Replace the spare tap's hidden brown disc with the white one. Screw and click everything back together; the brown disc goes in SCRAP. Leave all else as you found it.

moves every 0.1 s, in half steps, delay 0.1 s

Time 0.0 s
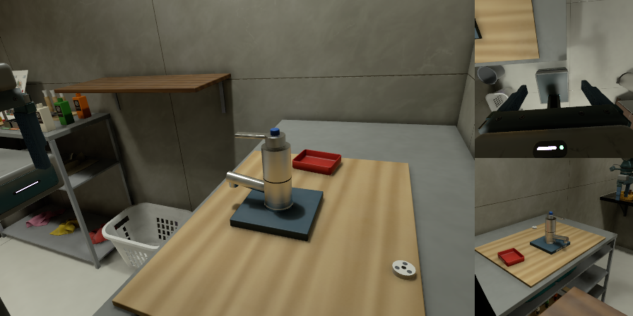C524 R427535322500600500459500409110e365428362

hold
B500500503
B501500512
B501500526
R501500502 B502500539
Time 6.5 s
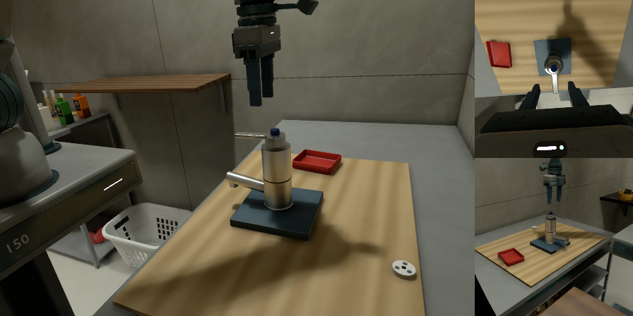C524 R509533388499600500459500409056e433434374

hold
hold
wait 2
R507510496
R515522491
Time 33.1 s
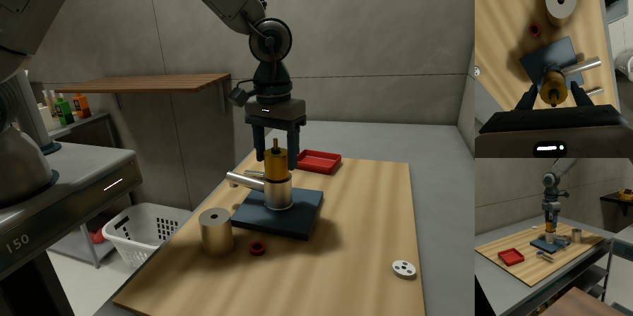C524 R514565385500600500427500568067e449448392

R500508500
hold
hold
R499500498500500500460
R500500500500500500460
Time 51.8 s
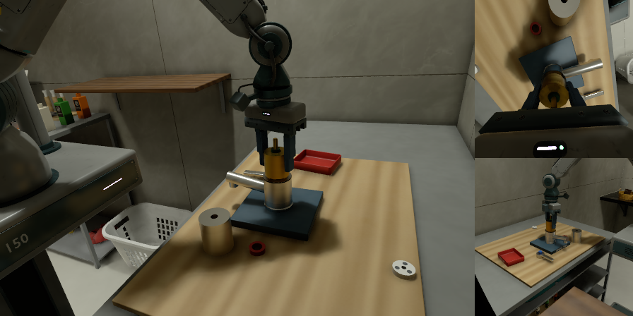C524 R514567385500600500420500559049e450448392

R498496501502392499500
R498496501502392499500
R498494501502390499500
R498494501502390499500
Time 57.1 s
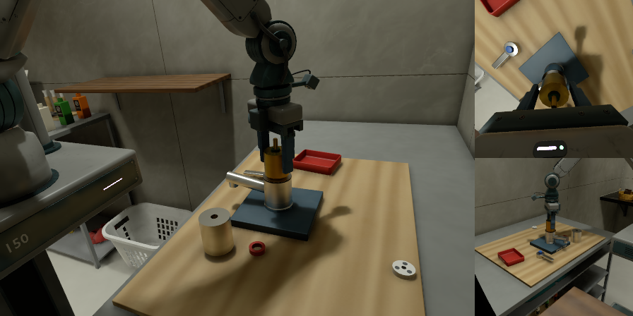C524 R514566385500600500543500410061e452448366

R499500498500608500500
R500500500500606500500
R500500500500606500500
R500500500498606501500
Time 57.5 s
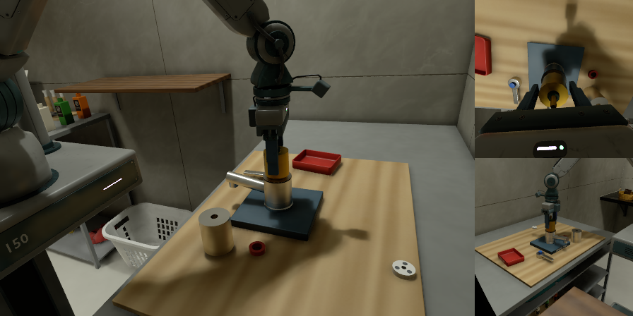C524 R514566385500600500474500403061e451447374

R500500500499606503500
R500500500500606500500
R500500500500606500500
R500500500500606500500
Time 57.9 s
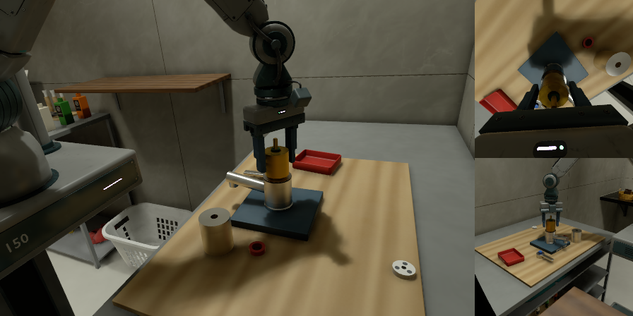C524 R514566385500600500408500460061e451447382

R500500500500608500500e497502530
R499500498498608501500
R499500498498606501500
R500500500500578500500
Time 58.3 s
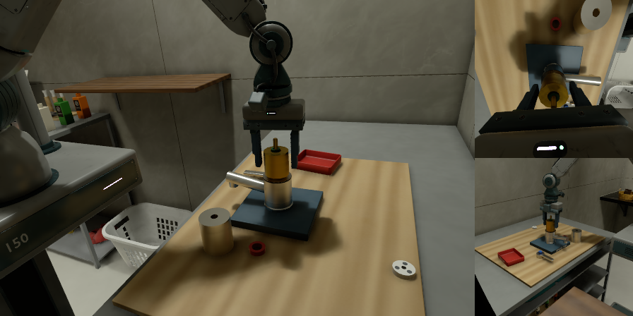C524 R514566385500600500408500539061e450448389

R500500500500536500500
hold
hold
R501500502500498500460
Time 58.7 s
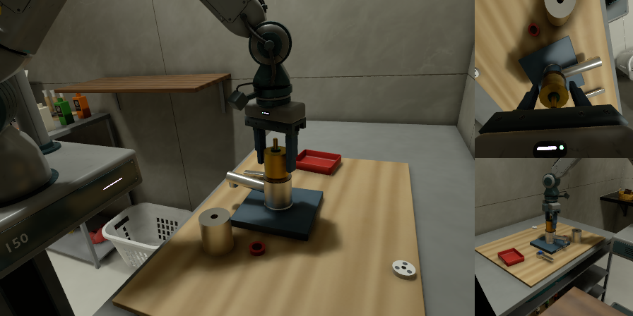C524 R514566385500600500428500569061e450448393

R500500500500498500460
R498500501500500500460
R498500501500500500490
R498500501500500500490
R498500501500500500490
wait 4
R498498501500454500500
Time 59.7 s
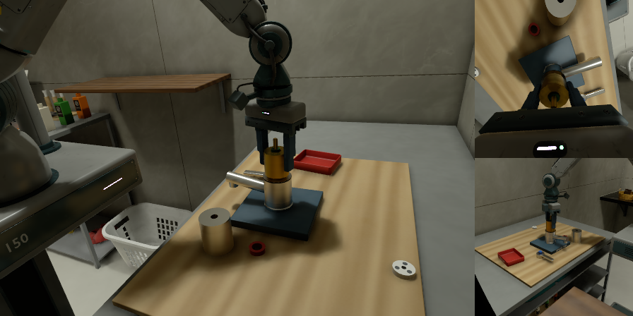C524 R514566385500600500428500569050e450448393

R498498501500410500500
R498496501502394499500
R498496501502392499500
R498496501502390499500
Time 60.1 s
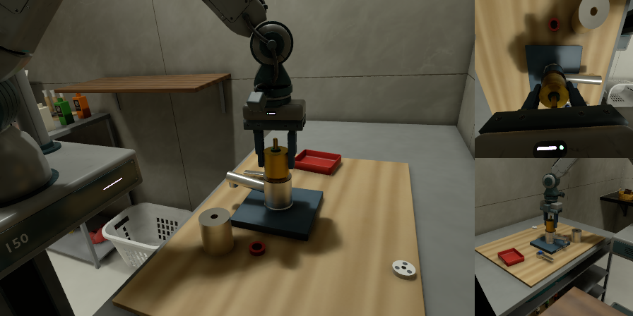C524 R514566385500600500403500524050e450448388

R498494501502392499500
R498494501502392499500
R498494501502392499500
R498494501502390499500
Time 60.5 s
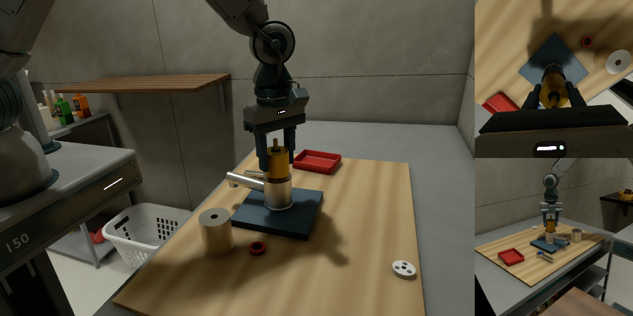C524 R514566385500600499416500446050e451447381

R498494501503390501500
R498494501503392501500
R498494501502392499500
R498494501502392499500
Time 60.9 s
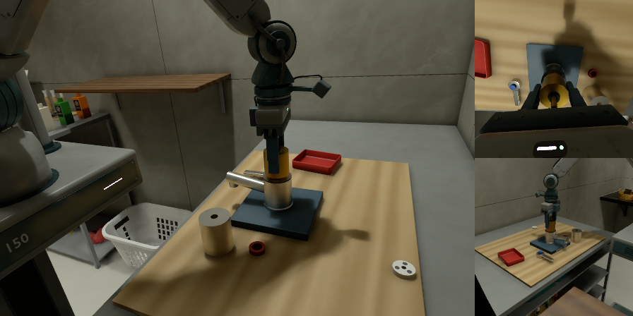C524 R514566385500600499471499404050e452447373

R498494501503392501500
R498494501503392501500
R497494499503392501500
R497494499503394501500
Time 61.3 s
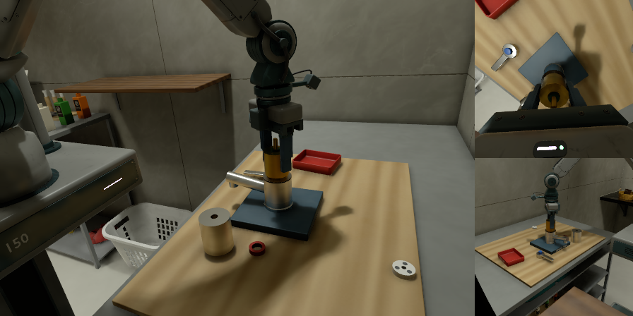C524 R514566385500600499558499419050e453448365

R497494499503394501500
R497492499503394501500
R497492499503394501500
R497492499503392501500
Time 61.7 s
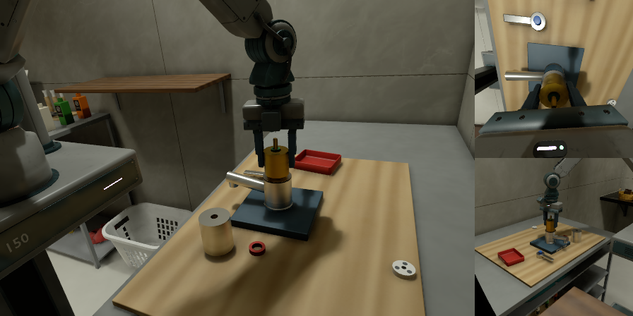C524 R514566385500600499597499475050e454450357

R497492499501392502500e505520450
R497492499501394502500
R497492499501394502500
R497492499500394500500
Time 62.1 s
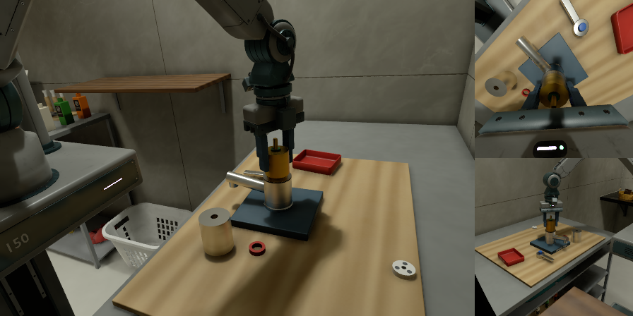C524 R514566385500600500579500561050e455454348

R497492499502400499500
R499492498500438500500
R500492500501478502500
hold
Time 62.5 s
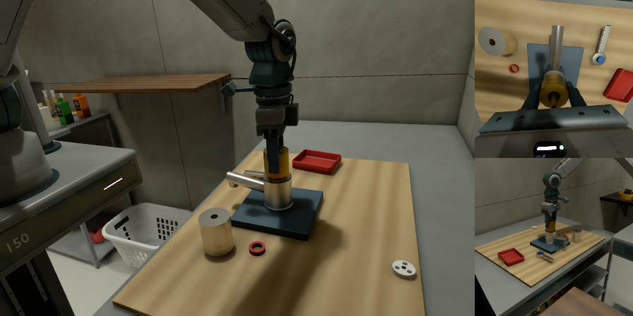C524 R514566385500600499525500597050e456459341

hold
R499500498500500500500
hold
hold
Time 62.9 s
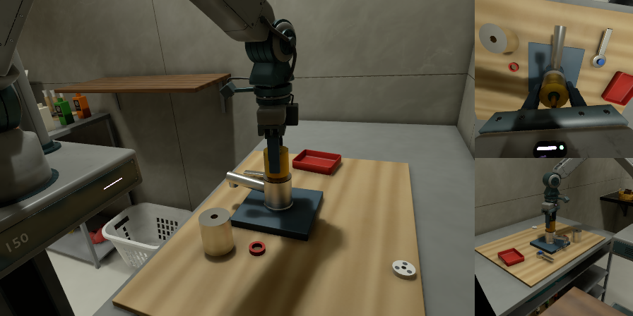C524 R514566385500600500522500597050e456459341

hold
R500500500500500500500
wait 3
R500500500500500500511
hold
hold
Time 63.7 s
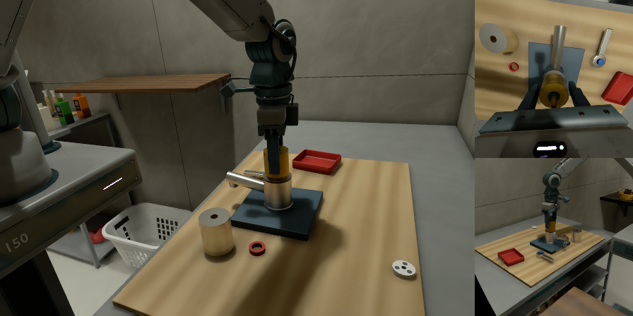C524 R514566385500600500522500597059e456459341

R500498500500530500500
R497494499500574500500
R498494501500600500500
R500498500500606500500
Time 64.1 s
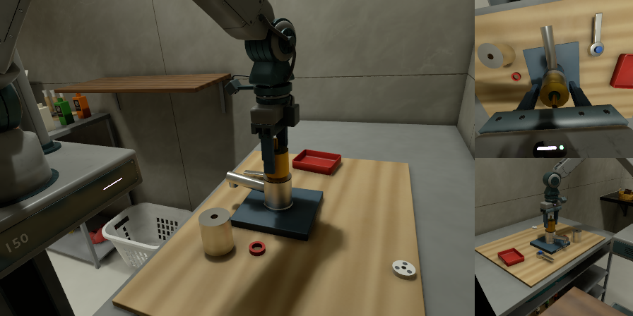C524 R514566385500600500547500588061e456457343

R502502499500606500500
R500502500501606502500
R498500501500606500500
R499500498498608501500
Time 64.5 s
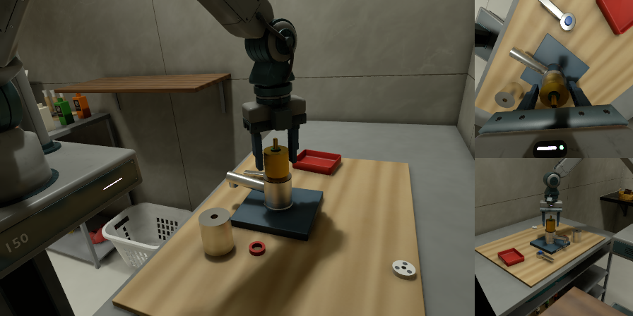C524 R514566385500600500596500528061e454452351

R500500500498608501500
R500500500500606500500
R500500500500606500500
R497500499501606502500
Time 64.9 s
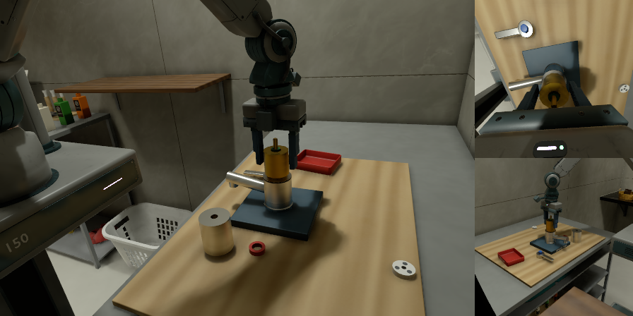C524 R514566385500600500581500442061e453449360

R500500500500606500500
R500500500498606501500
R498500501498606501500
R500500500500606500500
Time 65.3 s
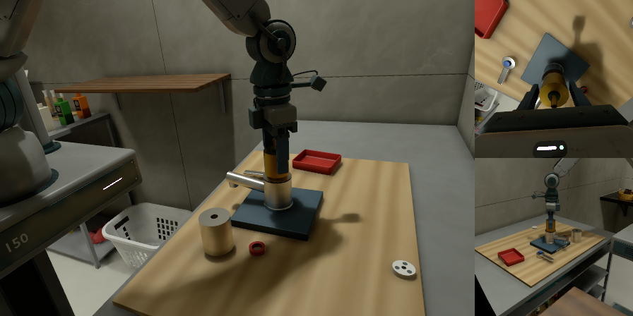C524 R514566385500600500515500401061e452447368

R500500500500608500500
R500500500500608500500
R500500500500606500500
R500500500500606500500
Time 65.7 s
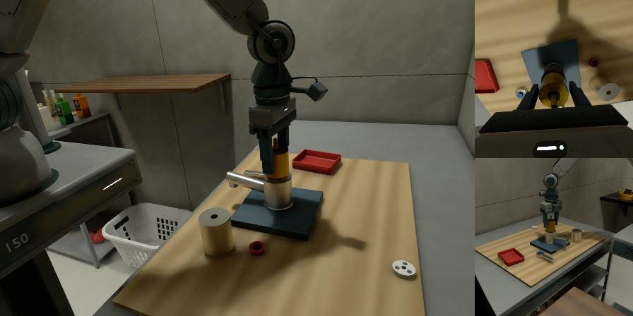C524 R514566385500600500438500421061e451447376

R499498498500606500500
R500500500500606500500
R500500500500606500500
R500500500499606503500e499504529
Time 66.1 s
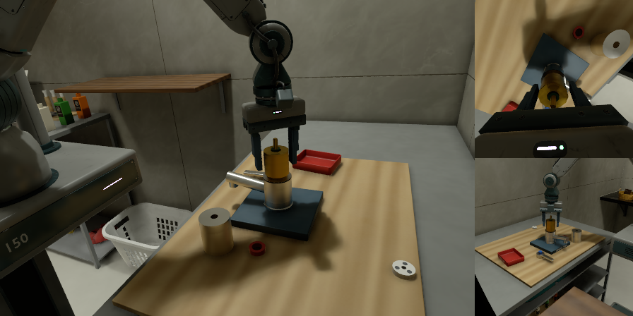C524 R514566385500600500401500490061e450447384

R500500500499606503500
R499500498500606500500
R500500500499580498500
R500500500500536500500
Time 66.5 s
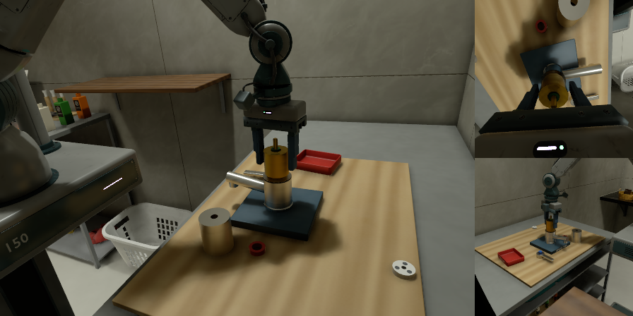C524 R514566385500600500422500562061e450448391

R501500497500508500500
hold
hold
R499500503500498500460
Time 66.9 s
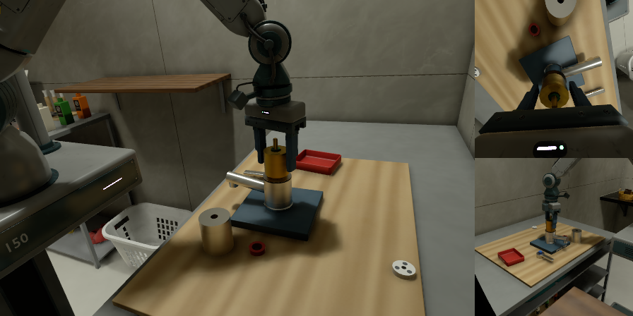C524 R514566385500600500428500569061e449448393

R500500500500500500460
R498500501500500500460
R498500501500500500490
R498500501500500500490
R498500501500500500490
hold
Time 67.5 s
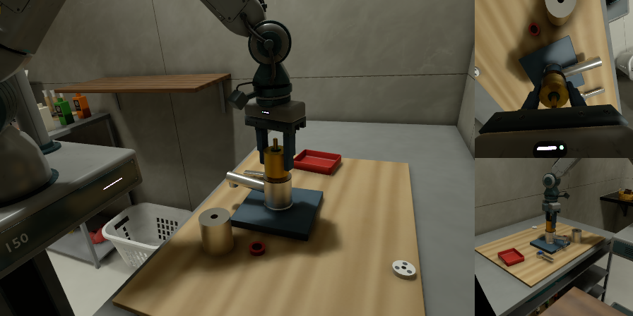C524 R514566385500600500428500569050e449448393

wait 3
R498500501500456500500
R498498501500412500500
R498498501500396500500
R498496501500394500500
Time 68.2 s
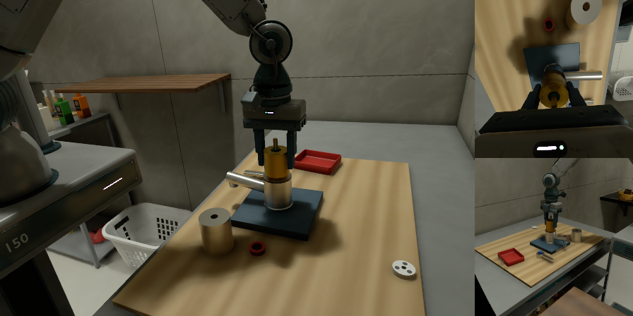C524 R514566385500600500410500543050e450448390

R498496501500394500500
R498496501502394499500
R498494501502394499500
R498494501502394499500
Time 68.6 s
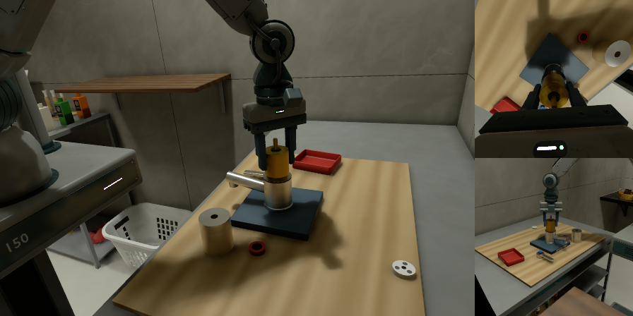C524 R514566385500600500409500458050e450447382

R498494501502394499500
R498494501502394499500
R498494501502394499500
R498494501502394499500
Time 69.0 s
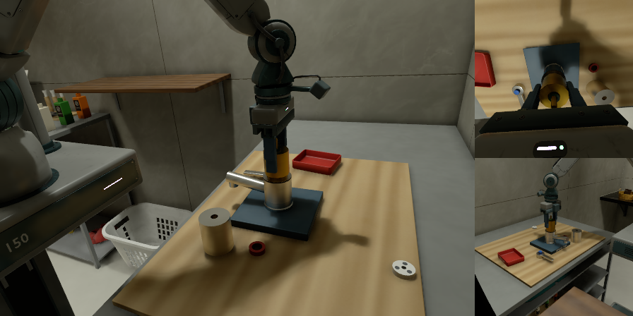C524 R514566385500600499457499410050e451447375

R498494501503394501500
R497494499503394501500
R497494499503396501500
R497494499503396501500
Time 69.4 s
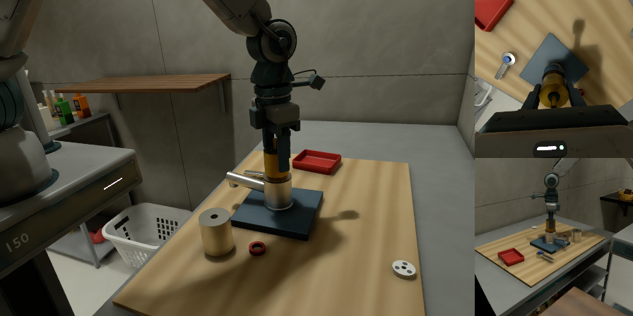C524 R514566385500600499534499406050e452447368

R497494499503394501500
R497494499503396501500
R497494499503396501500
R497494499503396501500
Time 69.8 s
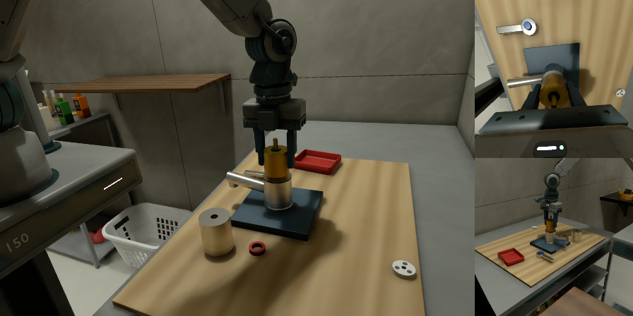C524 R514566385500600499594499466050e453449360

R497494499501396502500
R497494499501396502500
R497494499501396502500
R499494498502402499500
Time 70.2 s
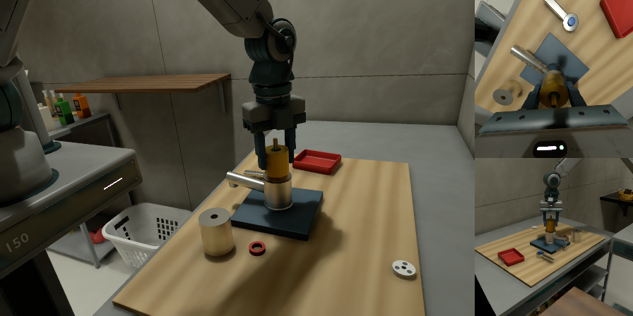C524 R514565386500600500590500543050e454452352

R500498500502438499500
hold
hold
R500500500
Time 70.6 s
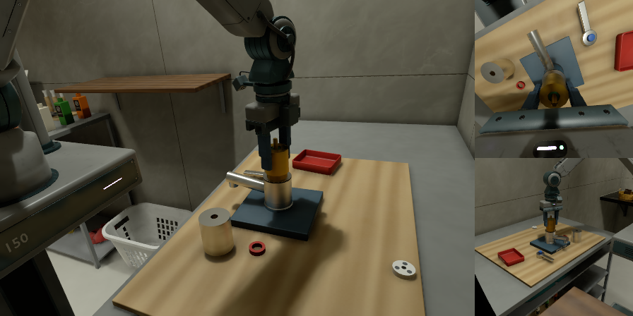C524 R514565385500600500569500573050e455454346

R499500498500500500500
hold
R500496500
R500484500
R500468500
R500452500
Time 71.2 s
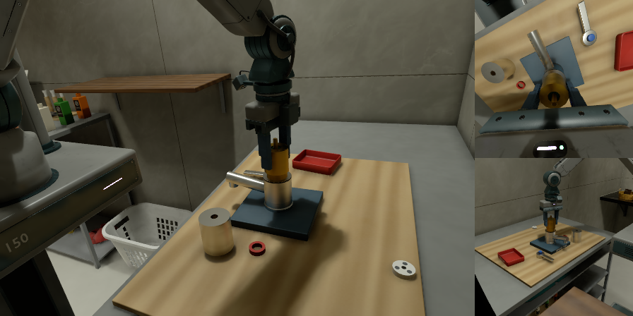C524 R514564385500600500569500573050e454454346

R500442500
R500440500
R499442498
R499444498e479484496
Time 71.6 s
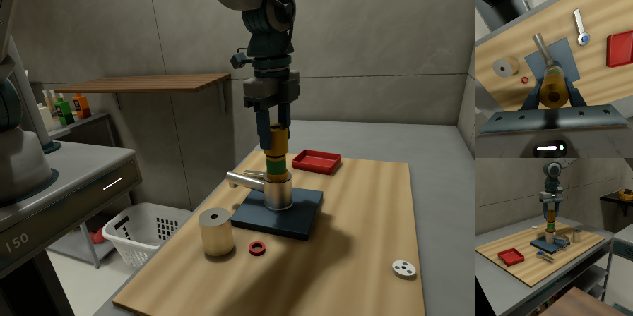C524 R514553385500600500569500573050e449449347

R501446497500502500500
R501456490500514500500
R501468478500532500500
R501486460500562500500
